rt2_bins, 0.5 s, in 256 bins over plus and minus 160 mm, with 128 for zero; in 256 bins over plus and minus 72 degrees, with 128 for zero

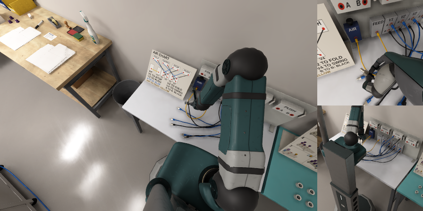R 464 248 1012, -1 67 -74, 61 -58 -54, 2, tips 19 35 106, 18 59 108, 6 45 62. Base. Camera -6 205 1846, 38 22 -90, 50 -86 0

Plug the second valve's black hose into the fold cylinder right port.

0 191 93 171 129 149 76 255 128 130 127 128 126 127 128 128 128 128 128 128
